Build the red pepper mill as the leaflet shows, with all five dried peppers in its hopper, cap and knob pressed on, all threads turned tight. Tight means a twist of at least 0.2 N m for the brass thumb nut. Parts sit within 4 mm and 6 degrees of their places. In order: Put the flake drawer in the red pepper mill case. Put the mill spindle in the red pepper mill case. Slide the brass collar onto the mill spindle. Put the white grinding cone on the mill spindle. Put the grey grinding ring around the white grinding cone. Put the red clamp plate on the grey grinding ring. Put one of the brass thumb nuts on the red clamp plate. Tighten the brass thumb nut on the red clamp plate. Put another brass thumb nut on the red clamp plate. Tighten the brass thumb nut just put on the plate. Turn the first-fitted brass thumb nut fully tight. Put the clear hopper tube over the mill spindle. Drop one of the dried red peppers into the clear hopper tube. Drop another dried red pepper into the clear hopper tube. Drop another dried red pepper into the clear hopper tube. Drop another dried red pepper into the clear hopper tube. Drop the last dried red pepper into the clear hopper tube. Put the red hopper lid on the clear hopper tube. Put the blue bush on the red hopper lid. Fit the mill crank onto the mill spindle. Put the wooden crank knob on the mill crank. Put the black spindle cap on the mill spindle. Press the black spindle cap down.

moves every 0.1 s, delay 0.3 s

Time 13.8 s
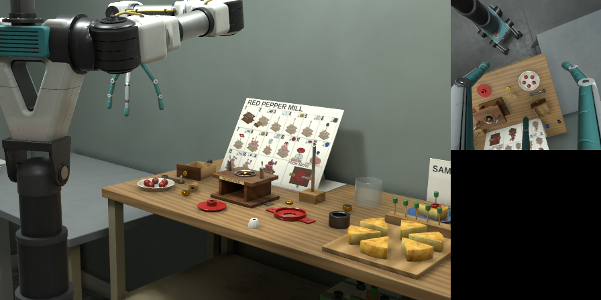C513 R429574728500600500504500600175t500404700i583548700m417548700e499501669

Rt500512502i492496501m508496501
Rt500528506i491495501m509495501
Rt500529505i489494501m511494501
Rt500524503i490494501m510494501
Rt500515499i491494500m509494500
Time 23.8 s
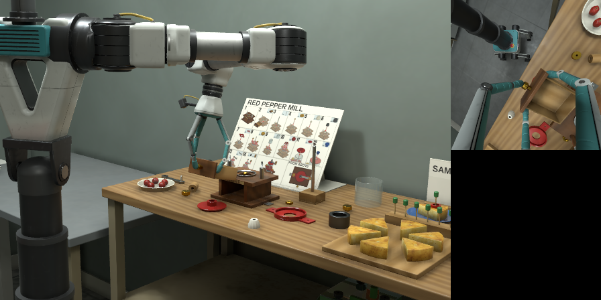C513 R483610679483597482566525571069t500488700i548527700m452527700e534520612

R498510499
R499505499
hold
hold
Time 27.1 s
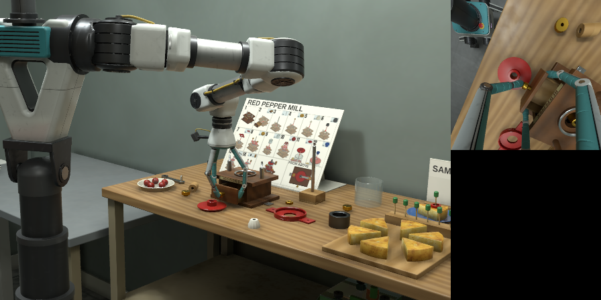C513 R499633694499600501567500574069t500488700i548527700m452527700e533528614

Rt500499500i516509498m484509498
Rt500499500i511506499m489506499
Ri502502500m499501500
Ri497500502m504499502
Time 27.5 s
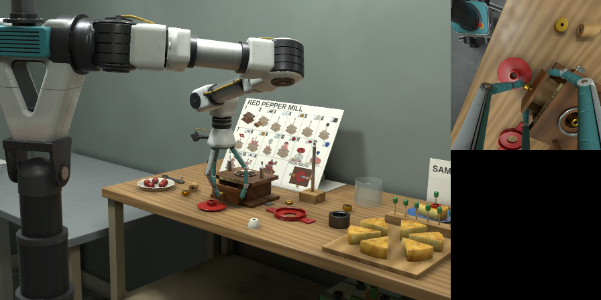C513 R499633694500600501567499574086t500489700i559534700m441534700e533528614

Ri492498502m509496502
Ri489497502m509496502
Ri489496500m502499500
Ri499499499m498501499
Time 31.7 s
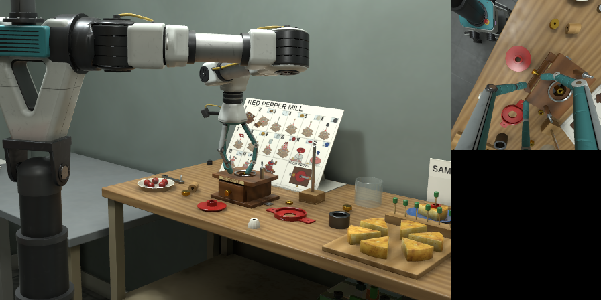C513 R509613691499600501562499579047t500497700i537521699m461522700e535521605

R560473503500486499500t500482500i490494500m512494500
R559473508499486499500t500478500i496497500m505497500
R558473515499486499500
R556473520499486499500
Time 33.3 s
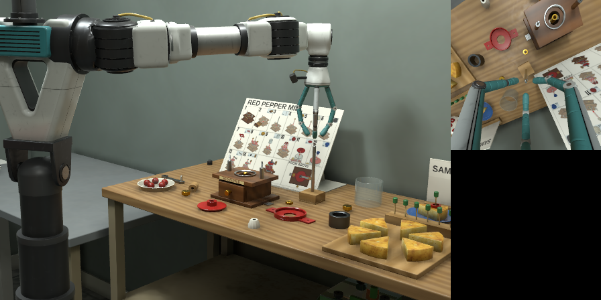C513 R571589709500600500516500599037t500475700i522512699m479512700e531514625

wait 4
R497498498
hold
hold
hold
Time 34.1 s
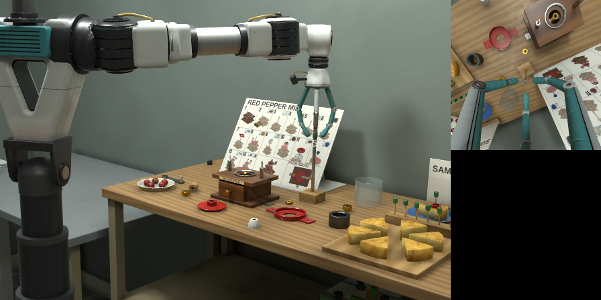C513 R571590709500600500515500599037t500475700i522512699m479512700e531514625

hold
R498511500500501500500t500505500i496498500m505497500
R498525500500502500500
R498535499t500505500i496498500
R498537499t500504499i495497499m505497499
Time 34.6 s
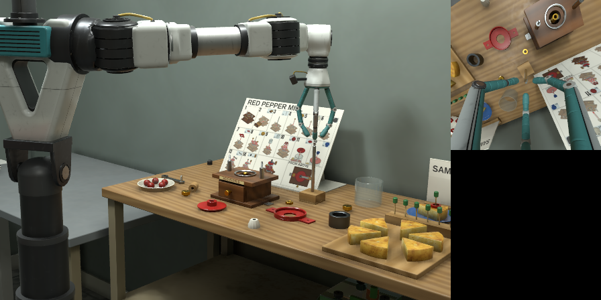C513 R571590709500600500515500599037t500475700i521512699m479512700e531514624

R498535499t500511496i486492495m514492495
R498533499t500500501i499500500m499500500
R498530499t500497501m496503501
R498527499t500494502i507504503e497509510
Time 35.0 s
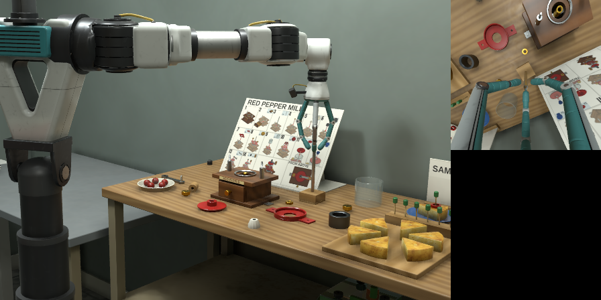C513 R570601709500600500517500599022t500482699i515509699m485508699e531518625

R499523499m497502501
R498517499
R498511498
hold
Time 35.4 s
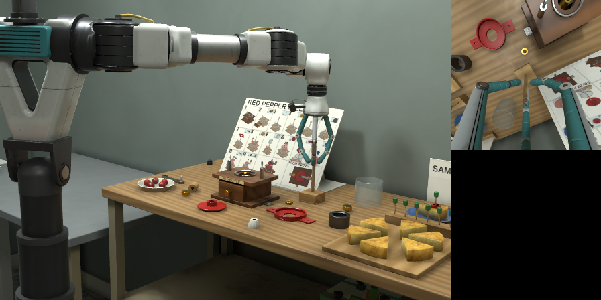C513 R570612709500600500517500599024t500481699i515509699m484509699e530522626

hold
hold
hold
hold
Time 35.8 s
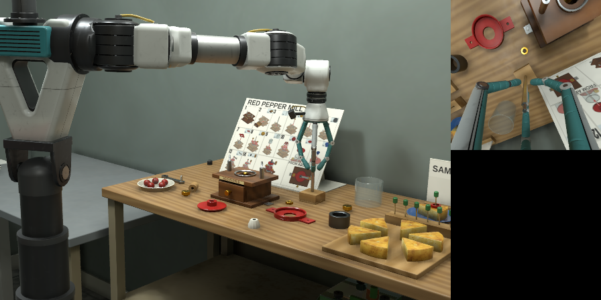C513 R571616709500600500517500599024t500481699i516509699m484510700e530523627

hold
hold
hold
hold
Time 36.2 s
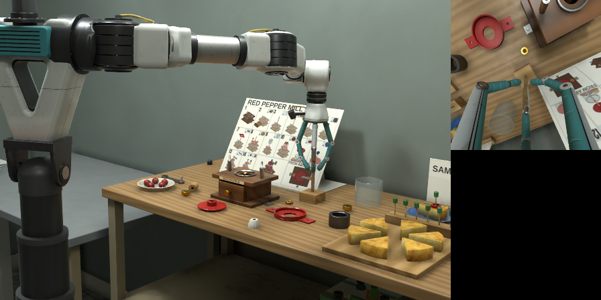C513 R571616709500600500517500599024t500481699i516509699m484510700e530523627

hold
hold
hold
hold
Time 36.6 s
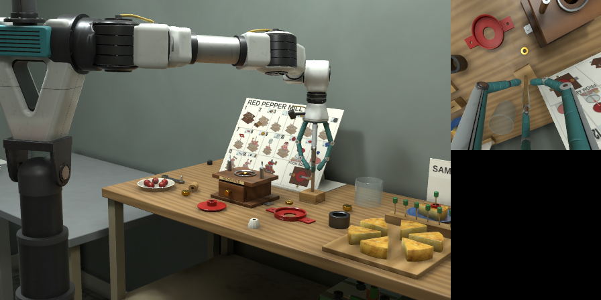C513 R570616709500600500517500599024t500481699i516509699m484510700e530523627

Rt500503500i497498500m503498500
Rt500505500i496498500m504497500
Ri496498500m504497500
Rt500505500i496498500m505497500
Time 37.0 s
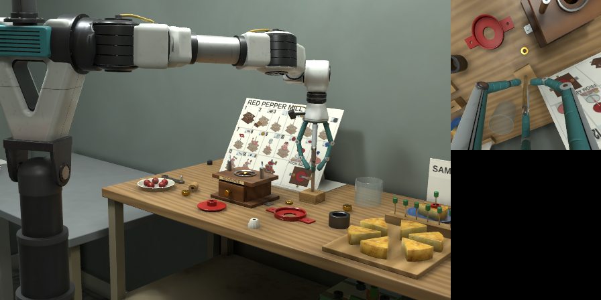C513 R571616709500600500517500599024t500481699i516509699m484510700e530523627

Rt500505500i496498500m505498500
Rt500505500i496497500m505498500
Rt500505500i496497500m505497500
Rt500501500i499500500m501499500
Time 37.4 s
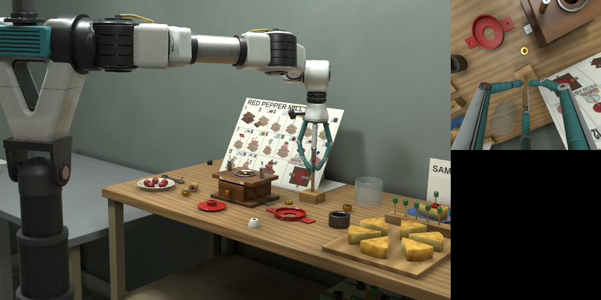C513 R571616709500600500517500599012t500488699i511506699m489506700e530523627

Rt500505498i493496497m507496497
Rt500510496i487493494m513492494
R498496499t500514494i482490491m518489491
R498485499i483490492m517490492
R497471499t500512495
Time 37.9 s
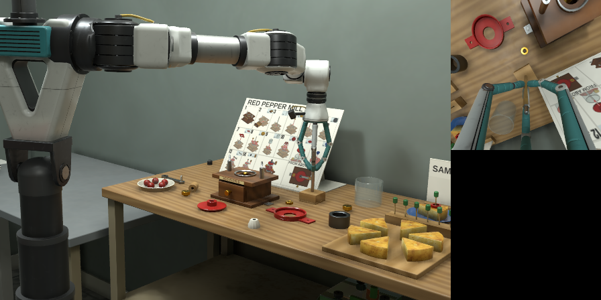C513 R570616709500600500517500599005t500491699i508505700m492505700e530523627

R494456499
R487448500500501500500
R472448501
R457454504
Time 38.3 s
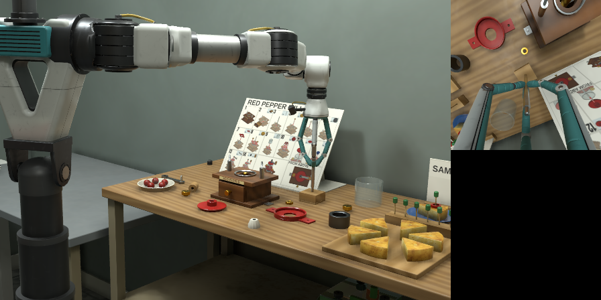C513 R570611709500600500517500599004t500492699i507505699m493505699e530522626

R443467505499501500500e502489492
R434479506499502500500e501491494
R430487506e500492497
R429490506500502500500
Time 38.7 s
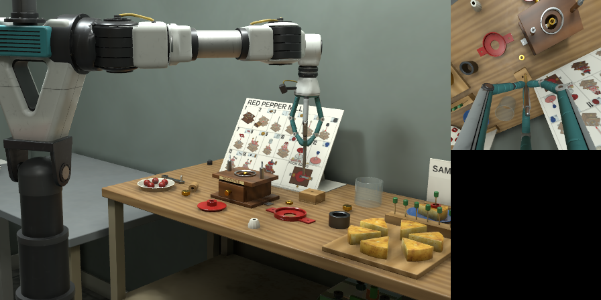C513 R561595710500600501518499598004t500492698i507504699m493505699e532517622

R428491505
R431492505500502501500
R440496505
R453501504
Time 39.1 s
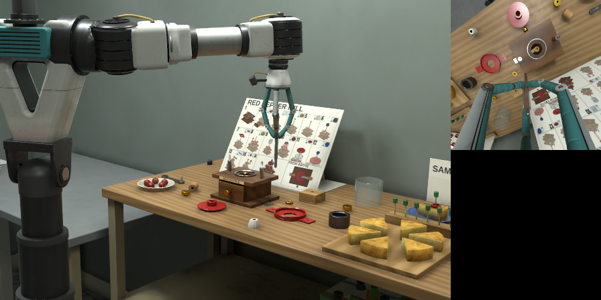C513 R539591713501600500520500598004t500492698i507504699m493505699e532514620

R471506502
R485508500
R494507499
R498504499
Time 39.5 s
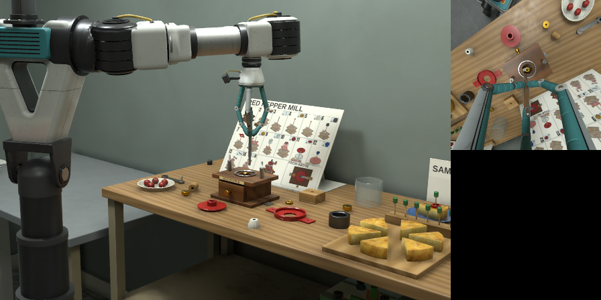C513 R520591715500600500521500598004t500492698i507504699m493505699e531514623

R498501499
hold
hold
hold
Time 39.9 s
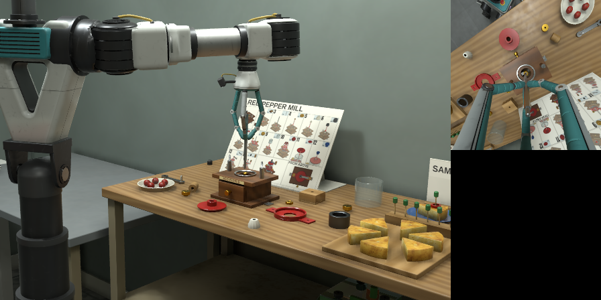C513 R518593715500600500521500598004t500492698i507504699m493505699e531515624

R498499498502502500500
R497501498503503499500
R498504497
R498507498
R498509499
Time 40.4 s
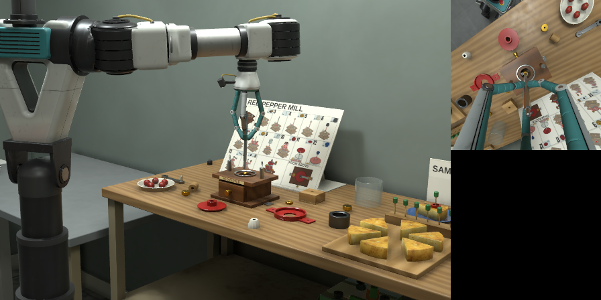C513 R518593715500600501523499597004t500492698i507504699m493505699e531515623

R498510500
hold
hold
hold
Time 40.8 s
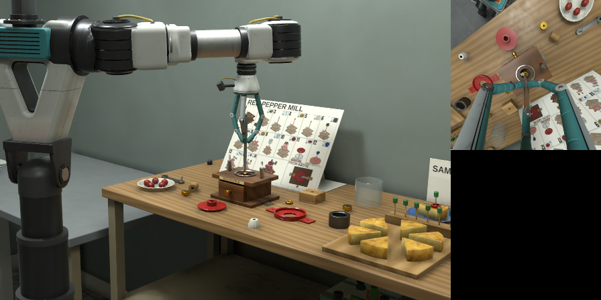C513 R518596715501600502524497597004t500492698i507504699m493505699e532516622

hold
Rt500511496m518490491
hold
hold
hold
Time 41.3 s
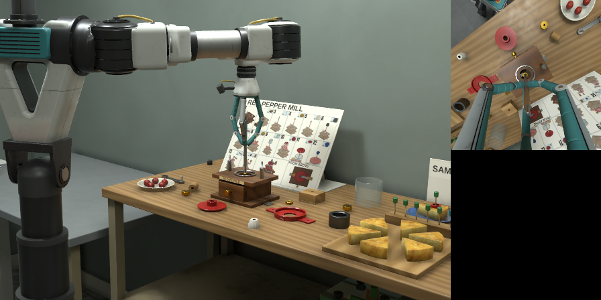C513 R518598715501600502524497597004t500492698i507504699m493505699e532517622

hold
R499504499e500499500
R499509499
R499513499
R498513499m517490492
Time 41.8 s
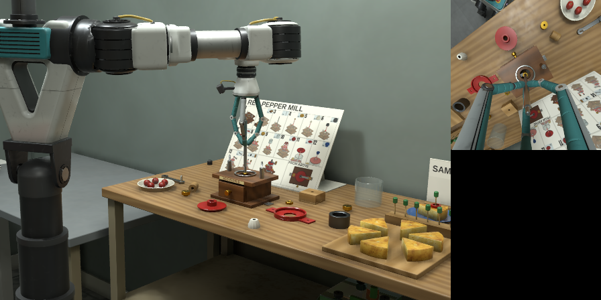C513 R518598715501600502524497597004t500492699i508504699m493504699e532517622

R498509499
hold
hold
hold
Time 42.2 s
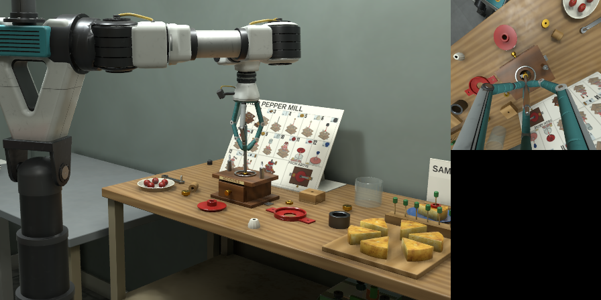C513 R518602714501600502524498597004t500492699i508504699m493504699e532517622

Rt500508497i487493494m513492494
R499498499t500503499i496498498m504497498
R499497499t500499500i501500500m499500500
R499495500t500499500i501501500m499501500
R499486500t500498500i501501500m499501500
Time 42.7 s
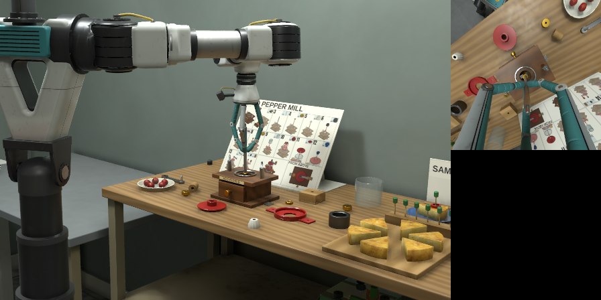C513 R518603715501600502524497597004t500492699i508504699m493504699e532517622

R498473500t500498500i502501500m499501500
R498457499t500495500i505503500m495503500
R499445499t500489500i510505500m490506500
R502440501500498500500t500484500i513508500m486508500e499480499
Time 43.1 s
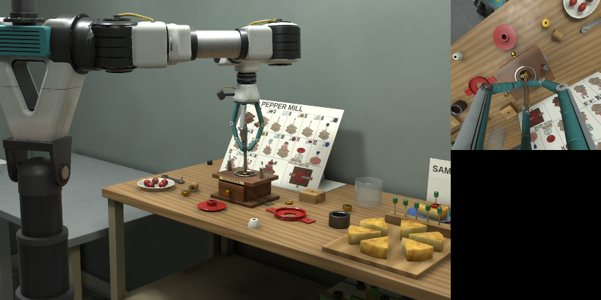C513 R518602715501600502524497597008t500490699i509505699m491506699e532517622

R507444503500494500500t500484500i514508500m486508500
R515465508499488500500m490505500
R523490512499483500500
R528510513499479499500
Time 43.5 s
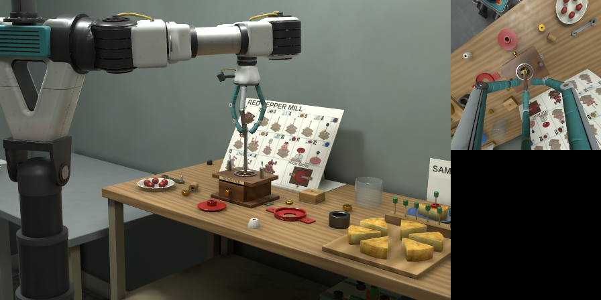C513 R518586715501600503524497597030t500478699i519511699m482511699e532513622

R530521511499477499500
R529524507500477499500
R527525504500477499500
R525525500500477499500
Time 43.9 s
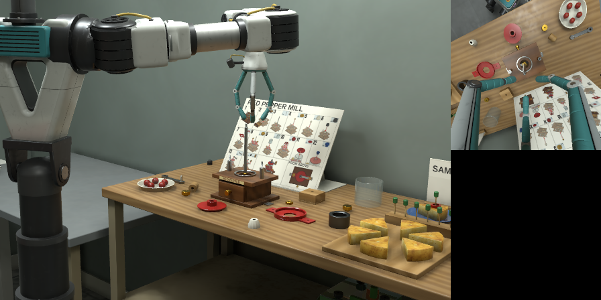C513 R525579718500600502507498600051t500468699i528516699m472516699e530510625

R524525497500476499500
R523525493500476499500
R522525489500477499500
R520525484500477499500e504508491
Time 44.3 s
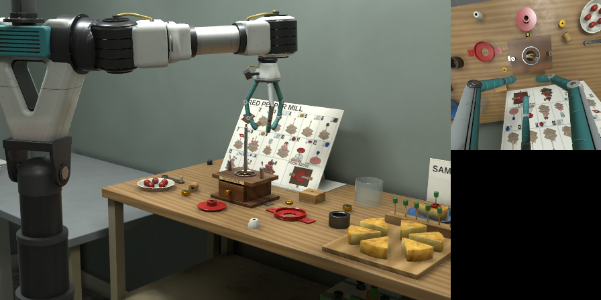C513 R535588720500600501480499598052t500468699i528516699m472516699e530513627

R517527480500477499500e505507487
R516528476500477500500
R514532471499477500500
R514538470499477500500
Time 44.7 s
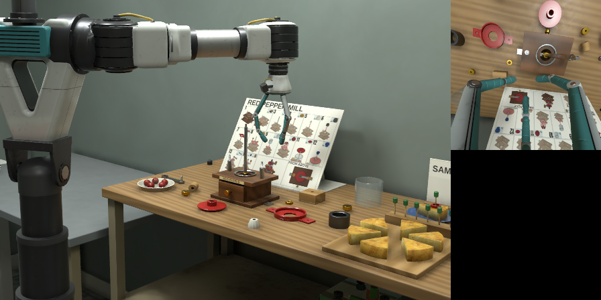C513 R543597718500600501455499589052t500468699i528516699m472516699e531517625

R513545471499478499500
R510552475500481500500
R508555480500485500500
R504550487500491500500
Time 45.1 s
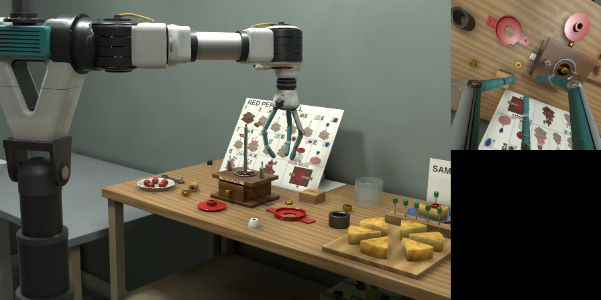C513 R548608709500600500433500574052t500468699i528516699m472516699e533520619

R502541493500495499500e497512505
R499529497e497508506
R499518498
R498510498
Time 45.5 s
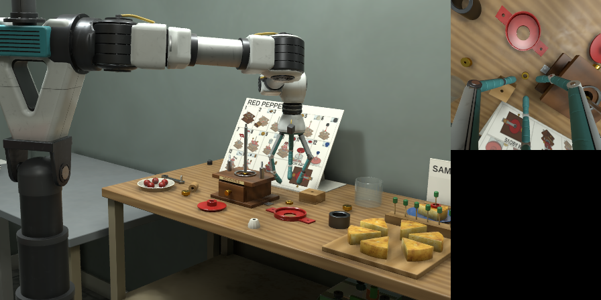C513 R552626702500600500420500560052t500468699i528516699m472516699e533525616

R499504499
hold
hold
hold
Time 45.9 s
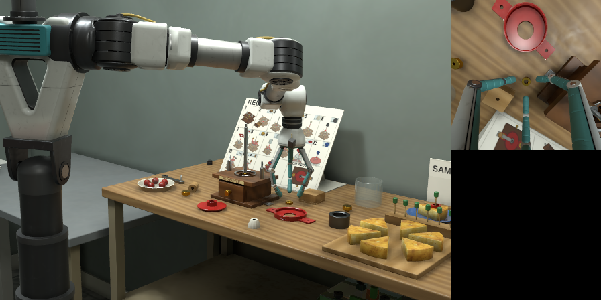C513 R552634702500600500419500558052t500468699i528516699m472516699e532527617

R498504499t500502500i498499500m502499500
R497510498t500504500i496498500m504498500
R497513498
R498512499t500504500i496498500m504498500
